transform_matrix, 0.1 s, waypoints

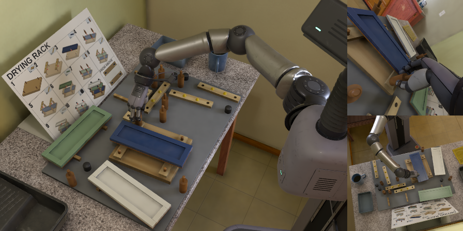R 552 -249 88, 5 2 -100, 30 95 3, 16, tips 12 25 104, 20 51 104, 4 55 105, -8 36 47. Base. Camera 345 574 1055, 7 -65 -75, -99 -12 1
matrix: -0.953 0.299 0.049 0.552 0.300 0.954 0.018 -0.249 -0.041 0.032 -0.999 0.088; gripper: 0.016; thumb: 0.012 0.025 0.104; index: 0.020 0.051 0.104; middle: 0.004 0.055 0.105; ring: -0.008 0.036 0.047
base: 0.000 0.000 0.000

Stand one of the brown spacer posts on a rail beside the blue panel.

matrix: -0.953 0.299 0.046 0.552 0.300 0.954 0.018 -0.249 -0.038 0.031 -0.999 0.087; gripper: 0.017; thumb: 0.012 0.024 0.104; index: 0.020 0.052 0.104; middle: 0.004 0.057 0.105
